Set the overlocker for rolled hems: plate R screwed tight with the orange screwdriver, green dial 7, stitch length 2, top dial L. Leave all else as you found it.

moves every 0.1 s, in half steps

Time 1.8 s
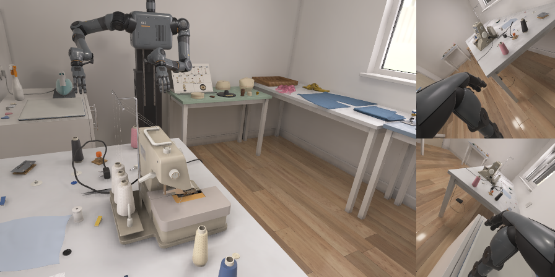C522 R315596650500600499541499409096t517487622i529606624m506607625r482607621e275515751 L430590663500600499460501592096t517513622i529394623m506393625r482393621e459567765

hold
R500498500
Re499502502 L500498500e499506497
Re499506502 Le500512496
Re496508503 Le499518493
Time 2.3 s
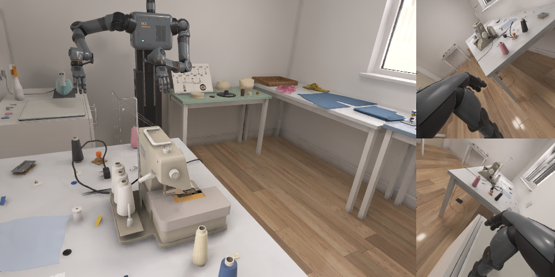C522 R315595650500600499541499409096t517487622i529606624m506607625r482607621e275516751 L430590663500600499460501592096t517513622i529394623m506393625r482393621e459569764

R500498500e496508503 Le497524492
Re496512505 Le498528490
Re497516505 Le497530488
Re497518505 Le496534485
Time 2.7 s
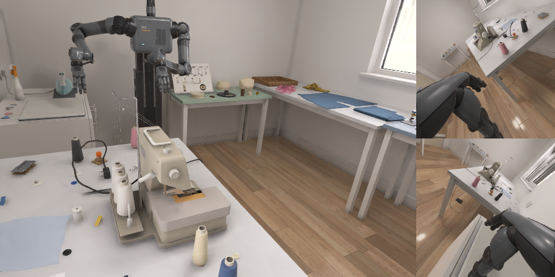C522 R315595650500600499541499409096t517487622i529606624m506607625r482607621e274519752 L430591663500600499460501592096t517513622i529394623m506393625r482393621e458574762

Re497520505 Le497536483
Re497524507 Le495536482
Re498526508 Le495536482
Re499528506 Le495534482
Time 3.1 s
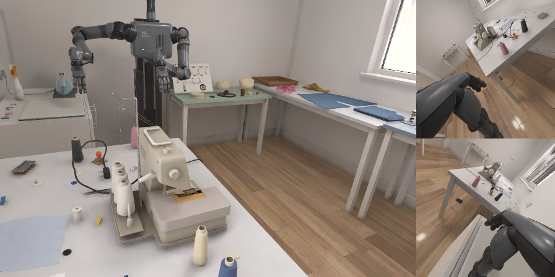C522 R315595650500600499541499409096t517487622i529606623m506607625r482607621e274524753 L430590663500600499460501592096t517513622i529394623m506393625r482393621e457582759

Re499528506 Le495532482
R501500498e500526504 Le495528482
Re500526504 Le497526483
Re500522504 Le496522485
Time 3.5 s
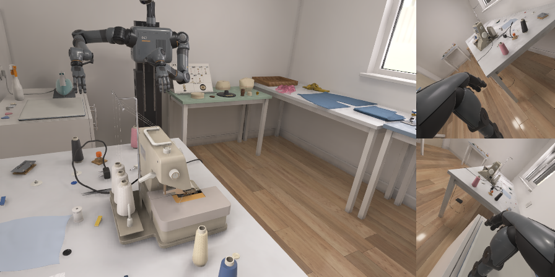C522 R315595650500600499541499409096t517487622i529606623m506607625r482607621e274529755 L430590663500600499460501592096t517513622i529394623m506393625r482393621e457588755

Re500518504 Le496518489
R500502500e501514503 L500502500e497512492
Re499510502 Le500508496
hold
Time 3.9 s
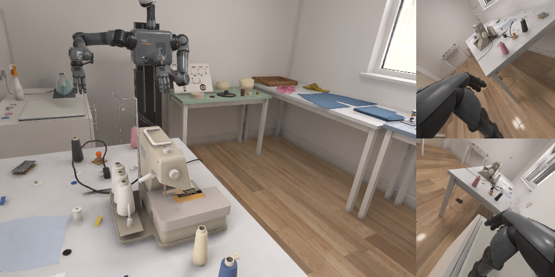C522 R315596650500600499541499409096t517487622i529606623m506607625r482607621e274533755 L430591663500600499460501592096t517513622i529394623m506393625r482393621e456591753

hold
L500500500
B503500496
B512500487
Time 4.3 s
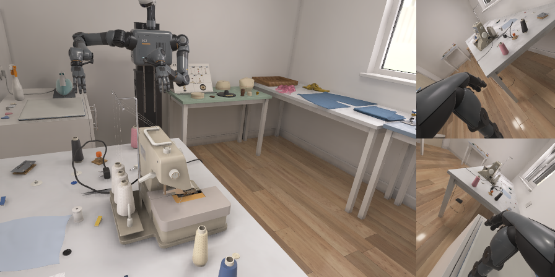C522 R314595650500600499540499408096t517487622i529606623m506607625r482607621e274533755 L430590663500600499460501592096t517513622i529394623m506393625r482393621e456591753

B524499472
R500502496 L501504494 B536499458
B546498447
R499504497 L498502495 B554497439
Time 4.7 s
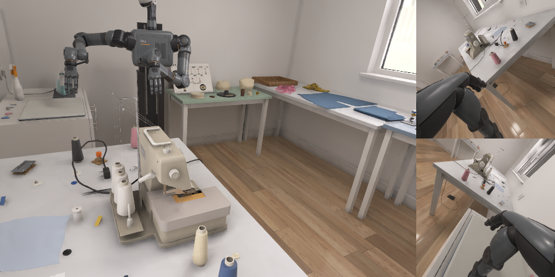C522 R303595646500600499528499404096t517487622i529606623m506607625r482607621e276533755 L419590643500600499473501596096t517513622i529394623m506393625r482393621e457591733

B560496431
B564496428
R498500499 B566496428
B565496428
